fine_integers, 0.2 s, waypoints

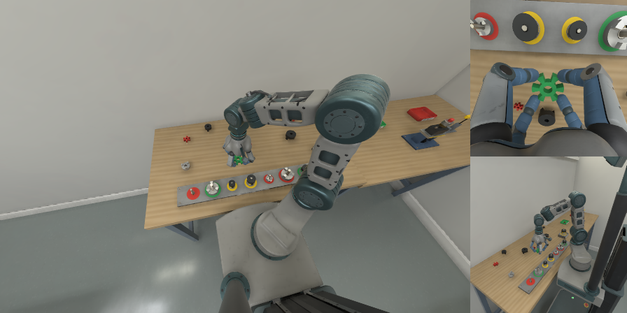R 384 53 95, 0 -1 -100, 69 73 0, 49, tips 0 -35 156, 33 0 157, 0 33 157, -35 0 157. Base. Head -12 56. Camera 9 148 685, 54 -12 -83, -21 -98 0
38437,5258,9463,11597,29110,-121,4920,0,-3497,15645,3307,0,15655,0,3323,15651,-3520,0,15652,0,0,0,-2150,9792

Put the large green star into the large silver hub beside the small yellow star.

34781,10988,9471,10661,29541,27,3423,0,-2585,15376,1801,0,15110,0,1922,15146,-1985,0,15114,1,1,1,-2119,9762
